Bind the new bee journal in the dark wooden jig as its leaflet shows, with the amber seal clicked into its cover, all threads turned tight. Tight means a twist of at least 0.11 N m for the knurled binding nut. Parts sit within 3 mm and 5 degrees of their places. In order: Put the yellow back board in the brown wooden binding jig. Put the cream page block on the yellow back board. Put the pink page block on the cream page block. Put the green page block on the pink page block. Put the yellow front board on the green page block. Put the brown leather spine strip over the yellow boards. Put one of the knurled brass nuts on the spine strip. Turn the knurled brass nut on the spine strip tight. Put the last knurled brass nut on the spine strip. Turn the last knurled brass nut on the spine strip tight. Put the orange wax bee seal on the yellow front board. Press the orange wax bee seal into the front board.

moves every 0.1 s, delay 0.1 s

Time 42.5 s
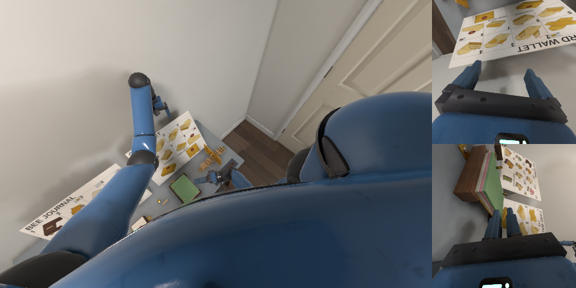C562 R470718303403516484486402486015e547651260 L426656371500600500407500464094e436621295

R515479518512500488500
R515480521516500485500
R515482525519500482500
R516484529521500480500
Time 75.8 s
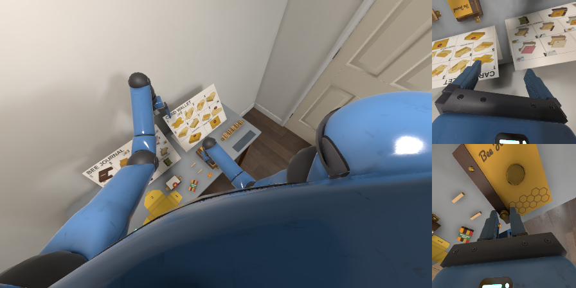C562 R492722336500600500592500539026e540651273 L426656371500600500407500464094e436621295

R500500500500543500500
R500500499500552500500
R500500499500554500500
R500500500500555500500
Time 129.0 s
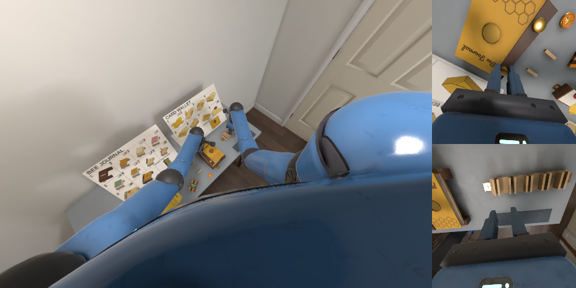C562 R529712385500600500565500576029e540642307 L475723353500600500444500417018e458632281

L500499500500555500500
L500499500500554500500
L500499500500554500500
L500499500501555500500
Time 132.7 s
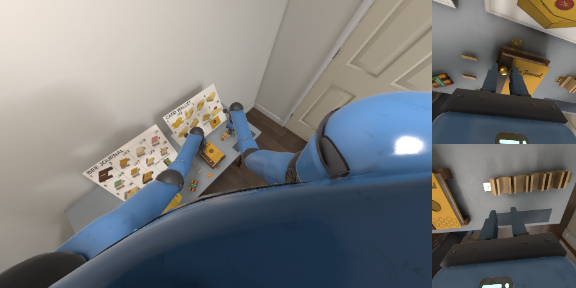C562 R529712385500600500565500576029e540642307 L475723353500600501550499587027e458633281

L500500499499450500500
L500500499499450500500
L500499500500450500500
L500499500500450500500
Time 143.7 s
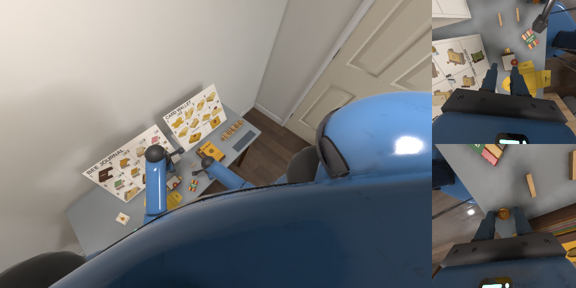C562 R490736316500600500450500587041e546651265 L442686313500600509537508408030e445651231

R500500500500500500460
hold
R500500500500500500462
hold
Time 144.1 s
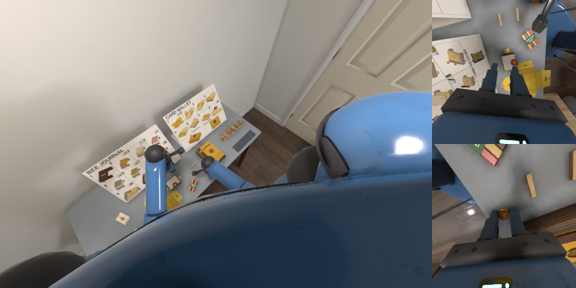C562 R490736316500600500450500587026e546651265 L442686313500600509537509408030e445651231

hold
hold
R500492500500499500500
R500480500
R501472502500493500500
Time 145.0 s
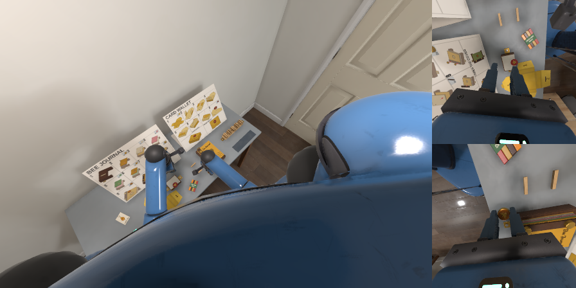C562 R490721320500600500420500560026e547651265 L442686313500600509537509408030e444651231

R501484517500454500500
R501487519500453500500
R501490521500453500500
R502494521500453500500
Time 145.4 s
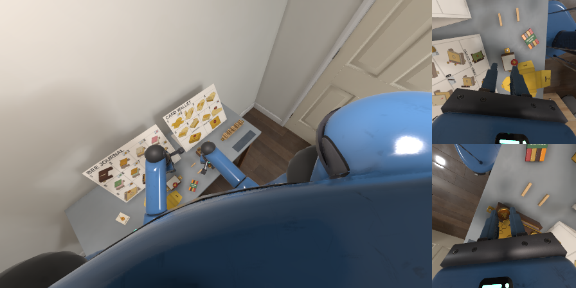C562 R491715327500600500400500501026e544651267 L442686313500600509537508408030e445651231

R502498523501452500500
R502500525501452500500
R501501525500453500500
R501502525500453500500
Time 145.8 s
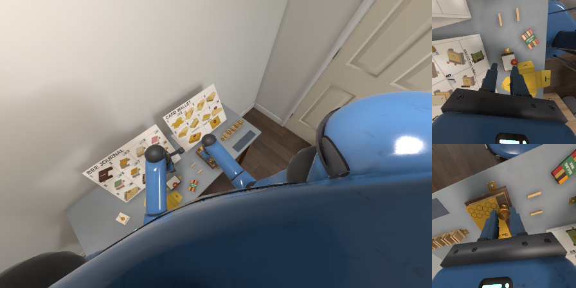C562 R492715339500600500431499428026e539651275 L442686313500600509537509408030e445651231

R501502525501453500500
R502502524501455500500
R502503522500459500500
R501504518500465500500
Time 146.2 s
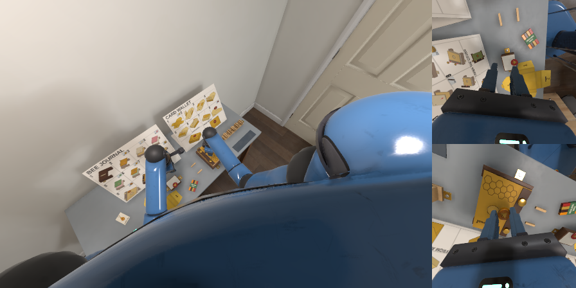C562 R493716349500600500484500401026e536650280 L442686313500600509537509408030e445651231

R501505514501472500500
R501506510501480500500
R500506507500487500500
R500505503500493500500
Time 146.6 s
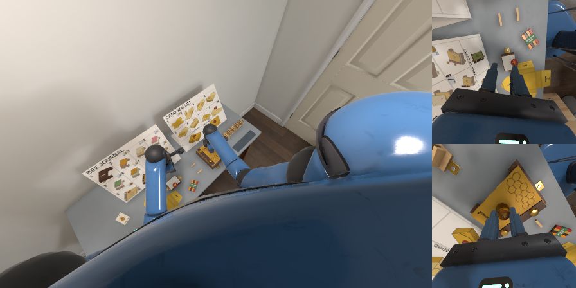C562 R493719355500600500524500403026e533648287 L442686313500600509537508408030e445651231

R500503501
hold
hold
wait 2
R500500500
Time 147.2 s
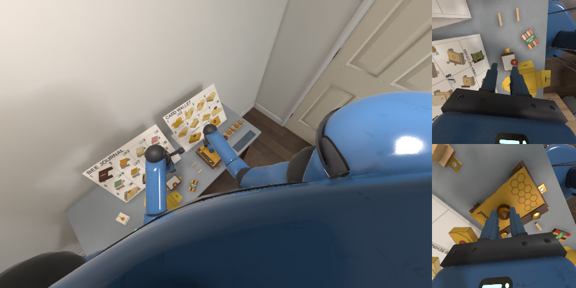C562 R493720355500600500526500403026e533648287 L442686313500600509537508408030e445651231

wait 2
R500502500
R500504500
R500505500
R500505500
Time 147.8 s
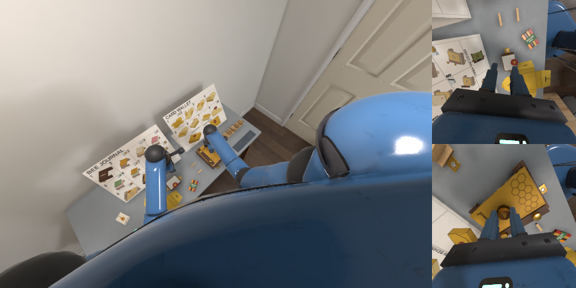C562 R493721355500600500526500403026e533648287 L442686313500600509537508408030e445651231

R500505500
R500504500
hold
R500501500
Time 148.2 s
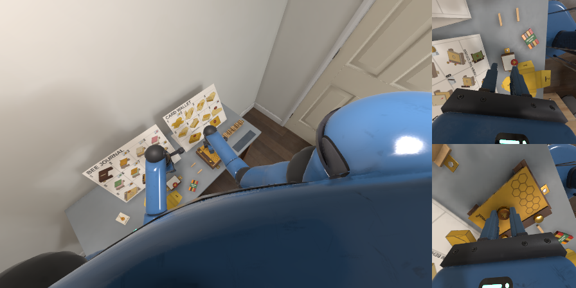C562 R493723355500600500526500403026e533648288 L442686313500600509537509408030e445651231

hold
hold
hold
hold
L500500500
hold
hold
R500501500500500500510 L500500500
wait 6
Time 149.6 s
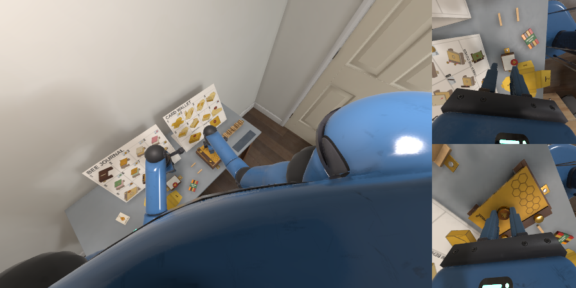C562 R493723355500600500526500403030e533648288 L442686313500600509537509408030e445651231

hold
R500497500
R500493499
R500493499500500500464
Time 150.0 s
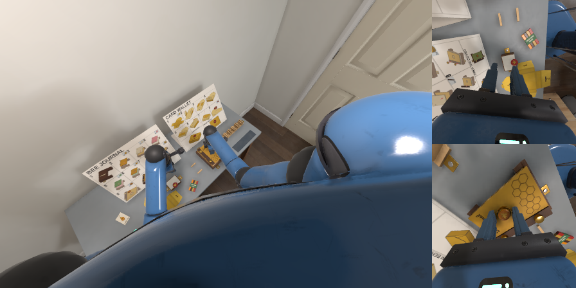C562 R493723355500600500526500403036e533648287 L442686313500600509537508408030e445651231

R500496500
hold
hold
hold
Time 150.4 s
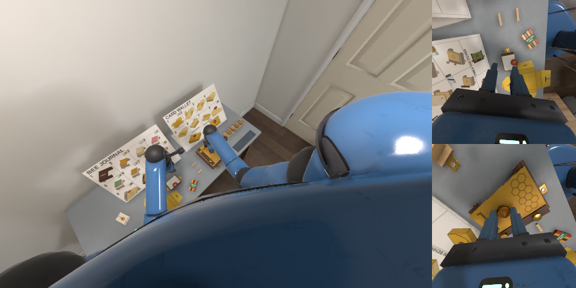C562 R493721355500600500526500403015e533648287 L442686313500600509537509408030e445651231

hold
hold
hold
R500501500
R500502500
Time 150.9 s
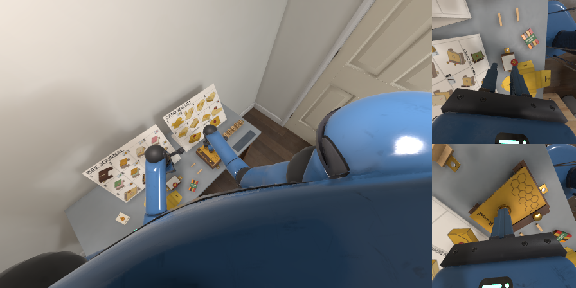C562 R493721355500600500526500403000e533648287 L442686313500600509537509408030e445651231

R500503500
R500504500
R500503500
hold
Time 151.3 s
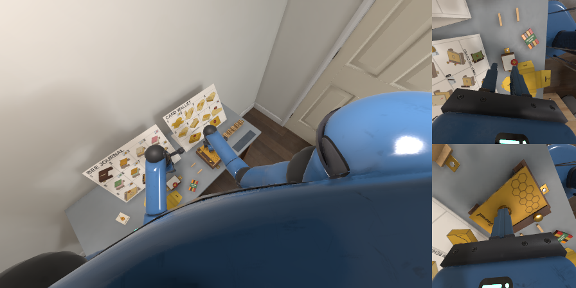C562 R493722355500600500526500403000e533648288 L442686313500600509537509408030e445651231

hold
hold
R500506499
R500508499
R500511499
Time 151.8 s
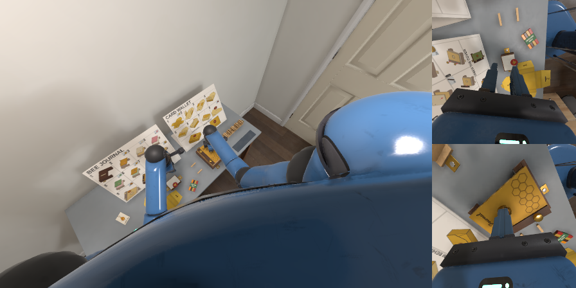C562 R493722356500600500526500403000e532648288 L442686313500600509537509408030e444651232

R500513500
R500513500
hold
hold
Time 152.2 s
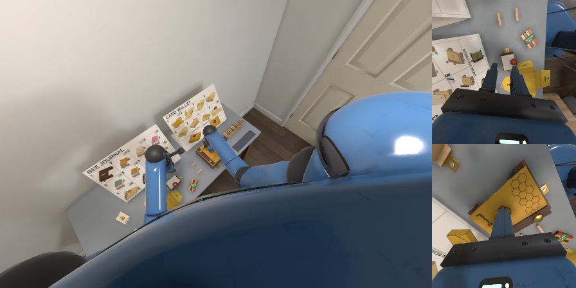C562 R492722357500600501526501403000e532648290 L442686313500600509537509408030e444651232

R500500500
R501488500500500500540
R506477504500500500540
R514473506500500500540
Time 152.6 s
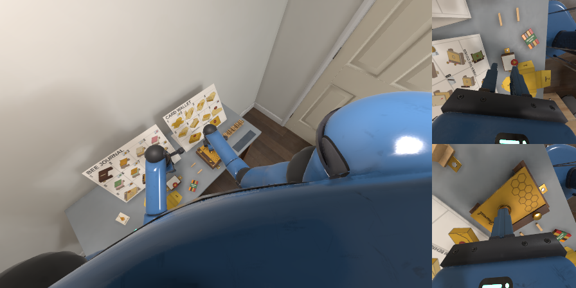C562 R494717355500600500526500403000e534648286 L442686312500600509537508408030e445651230

R525474509500500500540
R534477513500500500540
R538481516500500500537
R538483517
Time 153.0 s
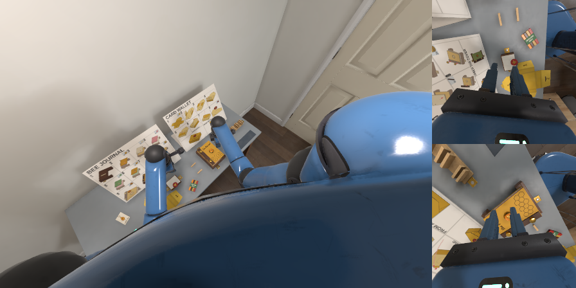C562 R507707362500600500526501403042e537649287 L442686313500600509537509408030e444651232

R532486516
R525489512
R517492507
R510494504
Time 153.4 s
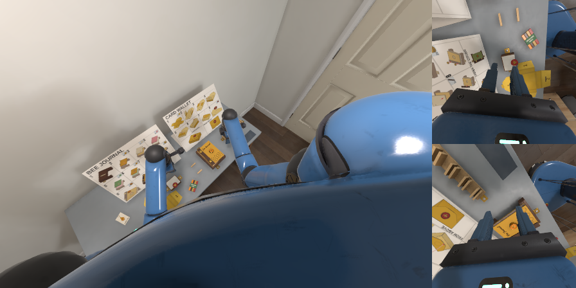C562 R519702366500600500526500403050e539648289 L442686313500600509537508408030e445651231

R505497502
hold
hold
hold
hold
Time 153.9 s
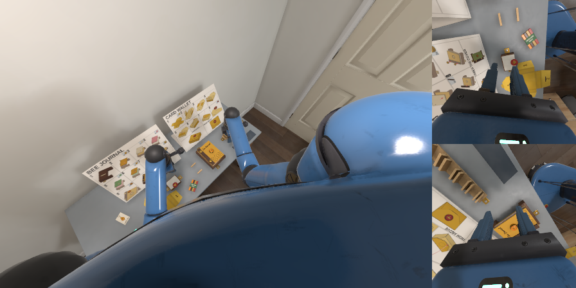C562 R520701367500600500526500403050e540648289 L442686313500600509537508408030e445651231

hold
hold
hold
hold
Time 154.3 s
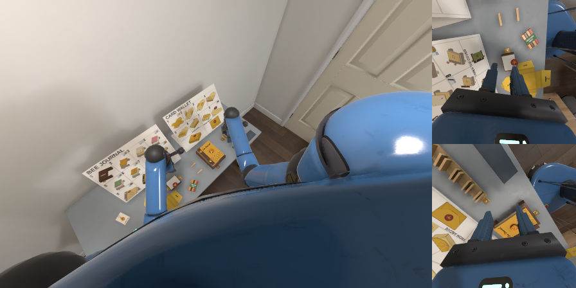C562 R520701367500600500526500403050e540648290 L442686313500600509537509408030e445651231

hold
hold
hold
hold
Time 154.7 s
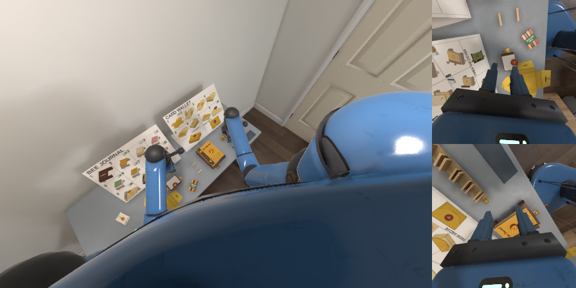C562 R520701367500600500526500403050e540648289 L442686313500600509537508408030e445651231

done
